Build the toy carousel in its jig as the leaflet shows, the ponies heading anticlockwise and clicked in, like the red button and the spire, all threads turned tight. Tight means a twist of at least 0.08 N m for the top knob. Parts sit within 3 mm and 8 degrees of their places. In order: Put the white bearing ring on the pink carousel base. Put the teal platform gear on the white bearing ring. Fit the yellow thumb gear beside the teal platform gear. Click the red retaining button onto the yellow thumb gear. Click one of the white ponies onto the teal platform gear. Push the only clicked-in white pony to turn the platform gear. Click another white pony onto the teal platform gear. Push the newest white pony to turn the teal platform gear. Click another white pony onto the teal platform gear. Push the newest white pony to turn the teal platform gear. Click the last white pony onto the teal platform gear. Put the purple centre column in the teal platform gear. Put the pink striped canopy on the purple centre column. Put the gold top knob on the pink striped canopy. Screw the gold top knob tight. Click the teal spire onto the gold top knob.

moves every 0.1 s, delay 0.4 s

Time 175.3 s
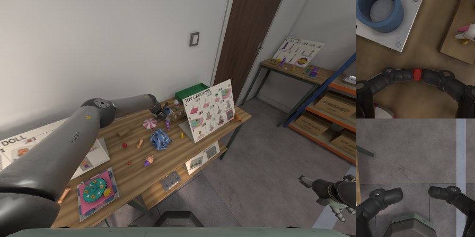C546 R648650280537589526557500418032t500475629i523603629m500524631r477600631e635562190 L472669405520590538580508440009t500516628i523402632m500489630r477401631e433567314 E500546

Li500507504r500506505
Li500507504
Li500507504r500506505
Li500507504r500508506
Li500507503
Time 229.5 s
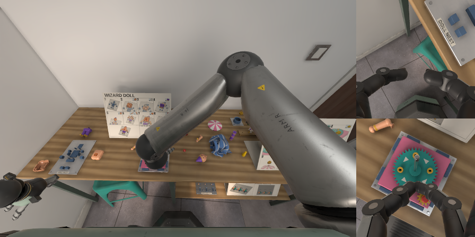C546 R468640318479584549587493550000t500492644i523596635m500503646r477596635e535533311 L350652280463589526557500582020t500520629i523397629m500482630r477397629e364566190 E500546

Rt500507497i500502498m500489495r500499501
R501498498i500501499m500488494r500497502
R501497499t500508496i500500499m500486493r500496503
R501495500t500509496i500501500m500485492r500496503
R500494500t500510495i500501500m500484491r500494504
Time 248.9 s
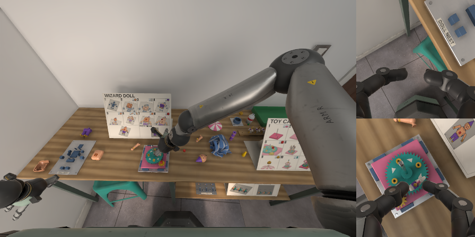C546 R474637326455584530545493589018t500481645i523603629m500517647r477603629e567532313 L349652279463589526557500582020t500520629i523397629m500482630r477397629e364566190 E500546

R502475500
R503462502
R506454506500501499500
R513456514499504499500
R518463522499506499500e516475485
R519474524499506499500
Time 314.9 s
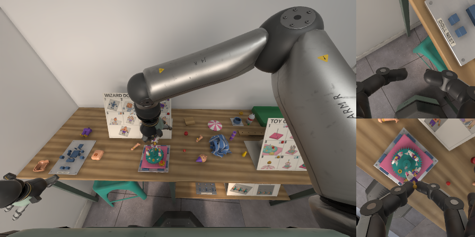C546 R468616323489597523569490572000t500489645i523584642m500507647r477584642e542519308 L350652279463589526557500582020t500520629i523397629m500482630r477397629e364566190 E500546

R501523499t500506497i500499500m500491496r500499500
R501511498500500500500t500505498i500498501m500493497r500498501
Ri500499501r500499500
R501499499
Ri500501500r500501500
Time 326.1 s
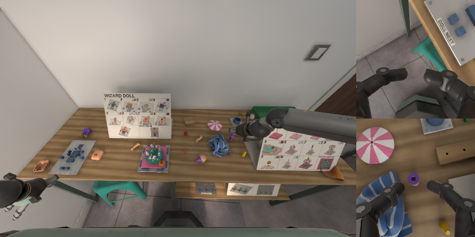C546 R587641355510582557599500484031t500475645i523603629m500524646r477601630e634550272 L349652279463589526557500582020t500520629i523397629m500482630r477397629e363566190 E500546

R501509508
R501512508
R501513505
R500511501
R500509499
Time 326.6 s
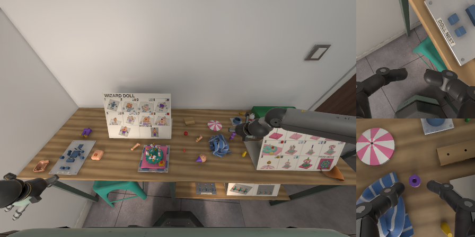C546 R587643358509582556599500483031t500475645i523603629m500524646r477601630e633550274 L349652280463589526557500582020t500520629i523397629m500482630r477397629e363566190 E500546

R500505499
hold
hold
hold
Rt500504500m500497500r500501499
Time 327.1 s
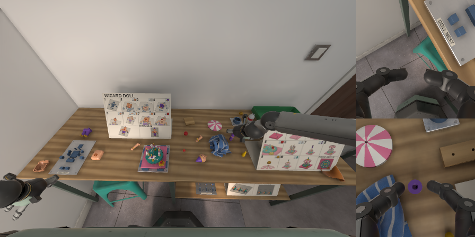C546 R587649359510582556599500483031t500475645i523603629m500524646r477601630e632553276 L349652279463589526557500582020t500520629i523397629m500482630r477397629e363566190 E500546

Rt500505500m500496500
Rt500505500m500496500
Rt500505500m500496500r500502498
Rt500505500m500496500
Rt500505500m500496500
Rt500505500m500496500
Rt500501499m500497499
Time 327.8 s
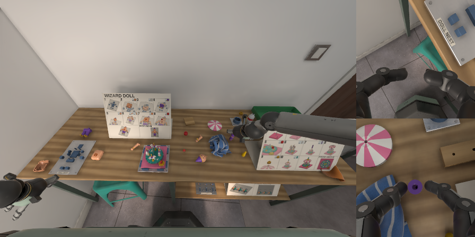C546 R587649359509582557599500483022t500480645i523603629m500520646r477600631e632553276 L349652279463589526557500582020t500520629i523397629m500482630r477397629e363566190 E500546

Rt500504498i500497503m500492497r500501499
Rt500507497i500494505m500487495r500497502
Rt500508497i500494505r500494505
Rt500508497i500494505m500488495r500493505
Ri500494505m500488496r500495503
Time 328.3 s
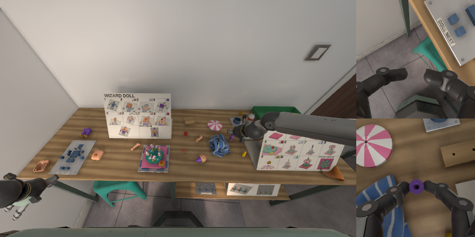C546 R587649359509582557599500483016t500483645i523602629m500517646r477600632e632552276 L349652279463589526557500582020t500520629i523397629m500482630r477397629e363566190 E500546

Ri500493505r500496502
Ri500493505r500494504
R501494499r500493504
R501484499i500495503r500493504
R499473500
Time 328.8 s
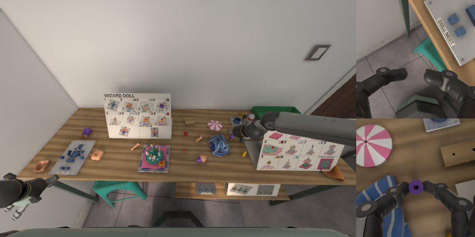C546 R587649359509582557599500483015t500484644i523593637m500516646r477590639e632553276 L349652279463589526557500582020t500520629i523397629m500482630r477397629e363566190 E500546

R498466501r500496502
R497461503500499500500i500497501
R494459506500498500500e497483503
R490460509500498500500i500497502m500488495r500497501e494480506
R487463512500497500500i500495502
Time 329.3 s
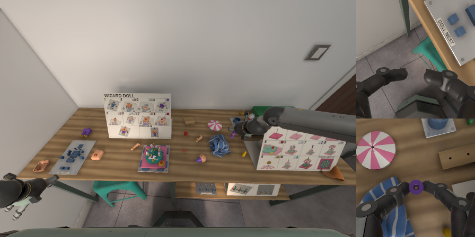C546 R586639359509582557599500483015t500484644i523586642m500516646r477582643e633549274 L349652279463589526557500582020t500520629i523397629m500482630r477397629e363566190 E500546

R484468514500497500500
R483475513499496500500i500498501r500499500
R476479510499495500500i500498501
R466479506500493500500
R458483500501491500500
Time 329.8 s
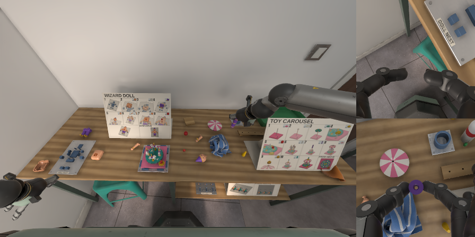C546 R580618365506582557599501488015t500484644i523579645m500516646r477578645e630540277 L349652279463589526557500582020t500520629i523397629m500482630r477397629e363566190 E500546

R454488493500490500500e482487517
R453493488500490500500
R453496486500490500500
R454499484500489500500
R454499484500489501500
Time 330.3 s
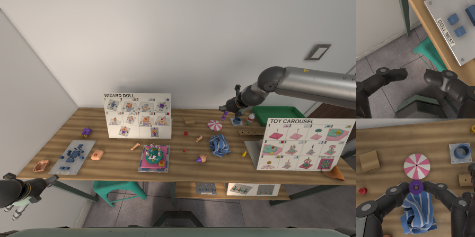C546 R561609367498582557600500502015t500484644i523578645m500516646r477577645e622533285 L349652279463589526557500582020t500520629i523397629m500482630r477397629e363566190 E500546

R454499483500490501500
R454499483500490500500e476492517
R454499484500490500500e473492517
R453499483499490501500e472494517
R455500483499490501500
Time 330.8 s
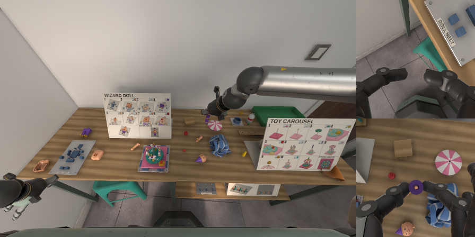C546 R534608359487582556598500522015t500484644i523578645m500516646r477577645e611530295 L349652279463589526557500582020t500520629i523397629m500482630r477397629e363566190 E500546

R455499484500489500500
R454499483500489500500
R456499481500490501500
R456499478500491501500
R458499475500491500500e465494509
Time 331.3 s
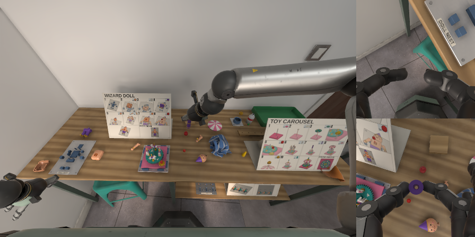C546 R508608350477582552591500540015t500484644i523578645m500516646r477577645e595527304 L349652279463589526557500582020t500520629i523397629m500482630r477397629e363566190 E500546

R461498471500491500500
R465498466500492501500
R469498463500493501500
R474499461500494500500
R481502468500496500500
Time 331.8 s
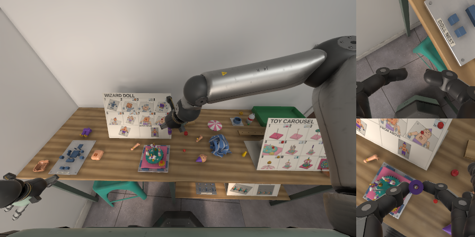C546 R484608337468583547583500556015t500484644i523578645m500516646r477577645e577525309 L349652279463589526557500582020t500520629i523397629m500482630r477397629e364566190 E500546

R489508480500497500500
R496509490
hold
hold
R501499499
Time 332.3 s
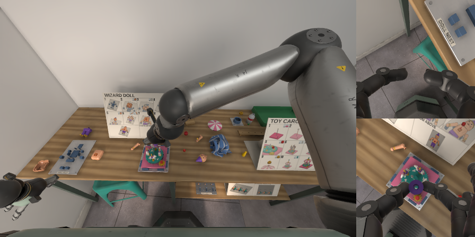C546 R471610321464583543577500564015t500484644i523578645m500516646r477577645e563524311 L350652279463589526557500582020t500520629i523397629m500482630r477397629e364566190 E500546

hold
hold
hold
R502499499
hold
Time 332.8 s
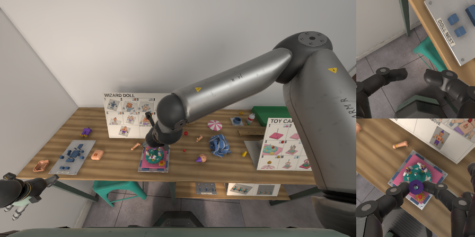C546 R471611320464583543577501564015t500484644i523578645m500516646r477577645e562524311 L349652279463589526557500582020t500520629i523397629m500482630r477397629e364566190 E500546

hold
hold
R497500503
R493501507501500499500
R490501510502500498500
R488502512502500498500
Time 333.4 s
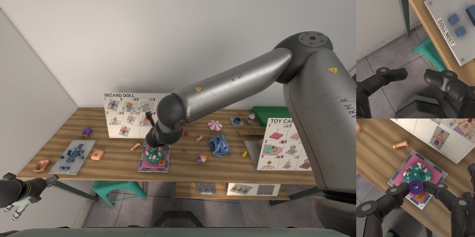C546 R471611320464583543577501564015t500484644i523578645m500516646r477577645e562524311 L349652279463589526557500582020t500520629i523397629m500482630r477397629e364566190 E500546

R491504509502500499500
R496505504
R499503501
hold
hold
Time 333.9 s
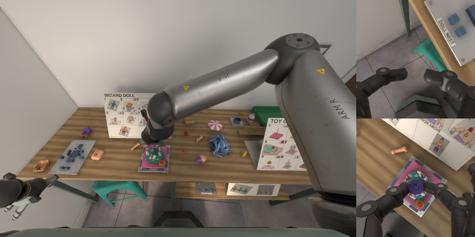C546 R466612325466583545577497564015t500484644i523578645m500516646r477577645e556525312 L350652279463589526557500582020t500520629i523397629m500482630r477397629e364566190 E500546

hold
R501502498
R501505498
R501506499
R501506499
hold
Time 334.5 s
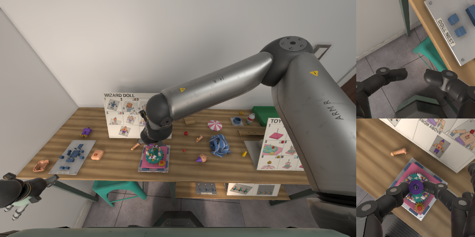C546 R465613326466582546577497564015t500484644i523578645m500516646r477577645e555527312 L349652279463589526557500582020t500520629i523397629m500482630r477397629e364566190 E500546

hold
hold
R501508499
R501518499
R501525499
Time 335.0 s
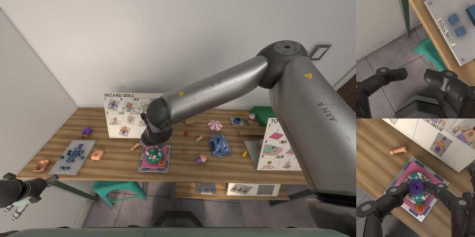C546 R465616326466582545577497564015t500484644i523578645m500516646r477577645e555528313 L350652279463589526557500582020t500520629i523397629m500482630r477397629e364566190 E500546

R501528500
R501529499
R501527498e494517503
R502521498e494513502
R502514499e496508501
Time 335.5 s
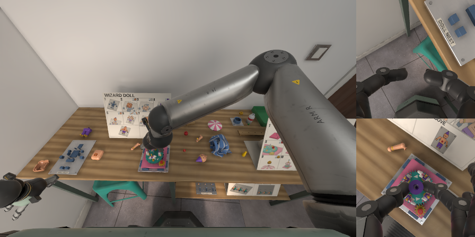C546 R465627326466582545577497564014t500484644i523578645m500516646r477577645e553535314 L350652279463589526557500582020t500520629i523397629m500482630r477397629e364566190 E500546

R501510499e498508501
R501508499
R501504499
R501501499
hold
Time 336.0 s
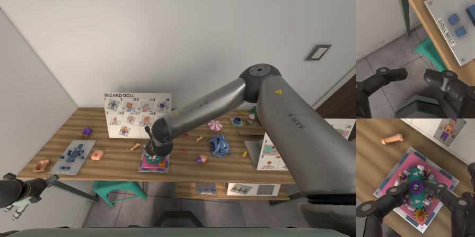C546 R465638326466582546577497564015t500484644i523578645m500516646r477577645e551542315 L350652279463589526557500582020t500520629i523397629m500482630r477397629e364566190 E500546

hold
Rt500504499m500494498
Rt500499500m500499500
Rm500501500
Rt500499500
Rt500499500m500501500
Rt500498500i500502499m500501500r500502499
Rt500494500i500503499m500505500r500503499
Rt500494500i500513493r500514493
Ri500518489r500517491
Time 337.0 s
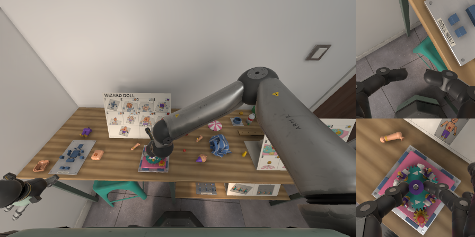C546 R465639326466582545577497564020t500481645i523578645m500518646r477578645e552543316 L350652279463589526557500582020t500520629i523397629m500482630r477397629e364566190 E500546

Ri500517489r500516490
Ri500512491r500510492
Ri500507494
Rr500504497
Ri500504496
Ri500504496
R501493499t500496500m500504500r500504496
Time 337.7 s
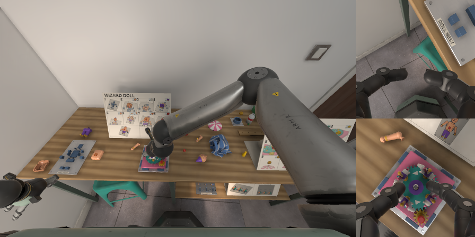C546 R465639326466582545577497564029t500476645i523599632m500523646r477596635e551543316 L350652279463589526557500582020t500520629i523397629m500482630r477397629e364566190 E500546

R501482499t500492500m500507500r500504496
R504473505500501500500t500489500m500510500
R509469516500502499500t500488500i500506494m500511500
R516476527499504499500t500488500m500512500
R523489537499506500500t500488500m500512500
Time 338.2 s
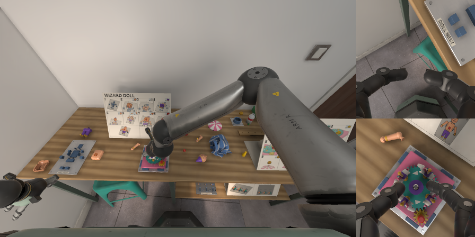C546 R465637326466582545577497564033t500474645i523598633m500525646r477599633e552541315 L350652279463589526557500582020t500520629i523397629m500482630r477397629e364566190 E500546

R529499543499507500500t500487500i500504496m500512500
R532504542499507500500t500487500m500512500
R535506539499508500500t500490500m500509500
R538508535499509499500
R539509532499510500500
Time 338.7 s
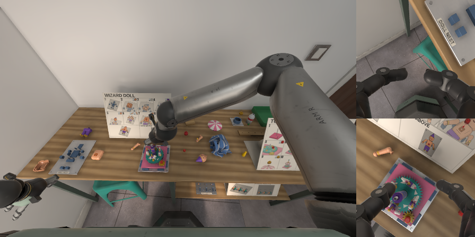C546 R473626340470583547581497558065t500458645i523599632m500541647r477598633e563535315 L350652279463589526557500582020t500520629i523397629m500482630r477397629e364566190 E500546

R542510529499511500500i500504496
R544511527499511499500
R545512527499511499500e516505497
R544512526499511500500
R543511526499511500500i500504496
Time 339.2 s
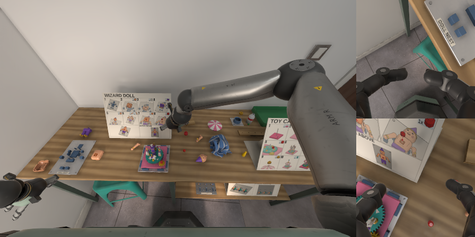C546 R493631360478584549590498544086t500447645i523598633m500551647r477598633e577539313 L349652279463589526557500582020t500520629i523397629m500482630r477397629e364566190 E500546

R544512525498511500500
R545512526498511500500
R544512526499511500500
R543512525499511500500i500504496
R545512525499511500500
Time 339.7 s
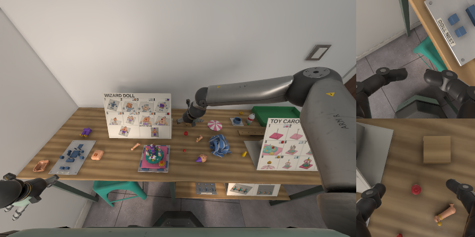C546 R516638376489586550597498524087t500447645i523598633m500551647r477598633e586543311 L349652279463589526557500582020t500520629i523397629m500482630r477397629e364566189 E500546

R546512524499511500500
R547511518498511501500
R549509511498512501500i500504496
R546508499499512500500
R540507484499510500500
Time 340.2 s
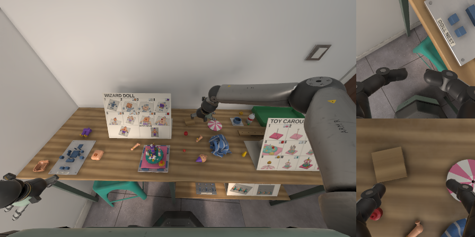C546 R541645390499588548600499503087t500447645i523598633m500551647r477598633e591549310 L349652279463589526557500582020t500520629i523397629m500482630r477397629e364566189 E500546

R528510480500507500500
R513515489i500504496
R503514497500501500500
R499507500
hold
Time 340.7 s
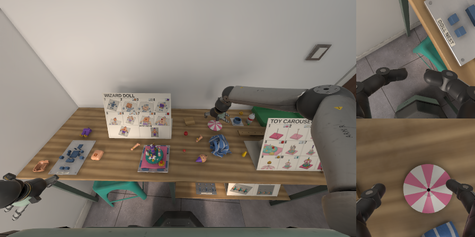C546 R565650391508589545599500483087t500447645i523597634m500551647r477598633e600552305 L349652279463589526557500582020t500520629i523397629m500482630r477397629e364566189 E500546

Ri500504497
hold
hold
R502507499i500504496
R502514499
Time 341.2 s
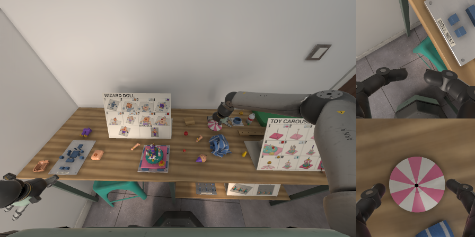C546 R566655389509589545598500481087t500447645i523597634m500551647r477598633e600554305 L349652279463589526557500582020t500520629i523397629m500482630r477397629e364566189 E500546

R502517499i500504497
R501516499500500500500i500502498
R501513499i500504497
R501509499i500502498
Ri500501499
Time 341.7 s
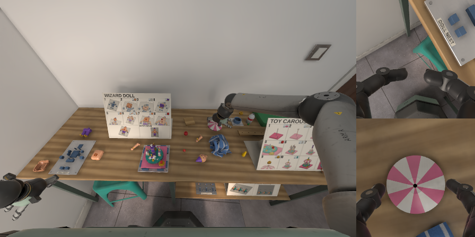C546 R567659389509589545598500481087t500447645i523599632m500551647r477598633e599557306 L349652279463589526557500582020t500520629i523397629m500482630r477397629e364566189 E500546

R502505498
Ri500502498
hold
Rt500502500i500502498
Rt500505500
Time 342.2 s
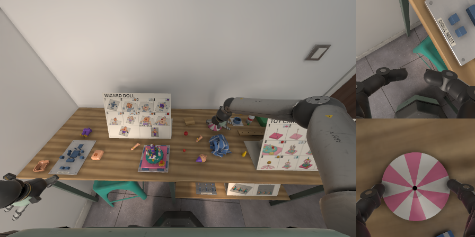C546 R567663390508589545598500481089t500446645i523601631m500553646r477598633e598559307 L349652279463589526557500582020t500520629i523397629m500482630r477397629e364566190 E500546

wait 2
R502504498
hold
Rt500500501m500497501
Rt500505501i500501499m500489501r500503497
Rr500502498
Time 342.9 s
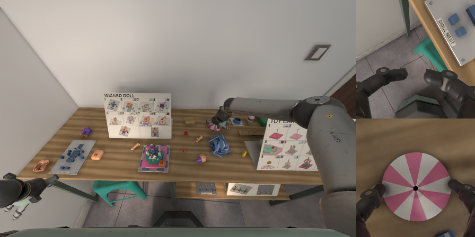C546 R567663390508589545598500481088t500447645i523600632m500553646r477598633e598559307 L349652280463589526557500582020t500520629i523397629m500482630r477397629e364566190 E500546

Ri500499500r500502499
Rt500507501m500489501
Rt500508501m500487501r500501499
Rt500509500i500502499m500486500r500499501
Rt500510500m500484500r500497502
Rt500511500i500502498m500483500
Rt500513500m500481500
Rt500514500i500498502m500480499r500496503
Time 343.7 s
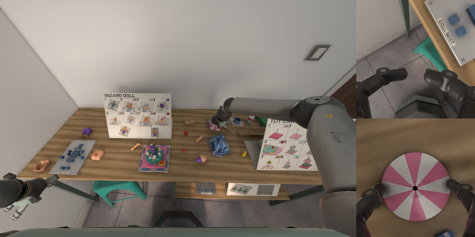C546 R567663390508589545598500481086t500448645i523595636m500551646r477599633e598559307 L349652280463589526557500582020t500520629i523397629m500482630r477397629e364566190 E500546

R502505498499500500500t500514500i500495503m500479499r500496503
Rt500515500m500478499r500495503
Rt500516499m500477498
Rt500517499i500497502m500475498r500497502
Rt500517499i500497502m500474497
Rt500517499i500497502m500473497r500498501
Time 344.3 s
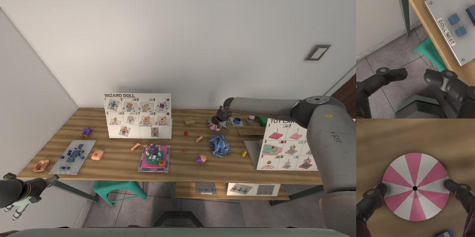C546 R567663390509589545598500481080t500451645i523592637m500548646r477592638e598559307 L349652280463589526557500582020t500520629i523397629m500482630r477397629e364566190 E500546

Rt500518499i500497502m500471496r500498501
R501505498
Rt500519499i500497502m500469496r500498501
Rt500520498m500467495
Rt500520498i500498501m500466494r500497502
Rt500521498i500498501m500465494
Rt500522497i500498501m500463493r500498502
hold
Rt500524497i500497501m500461492r500497501
R501504498i500497502m500460492r500499500
R501502498t500525497m500458491r500498501
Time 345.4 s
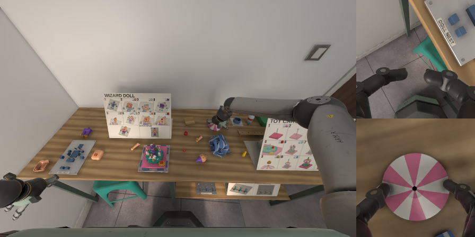C546 R567663390508589545598501481075t500454644i523585642m500547646r477585642e599559307 L349652280463589526557500582020t500520629i523397629m500482630r477397629e363566190 E500546

R501500498t500526496i500498501m500457490r500497501
R501499498
R501499498t500528496i500497501m500455489r500496502
hold
hold
hold
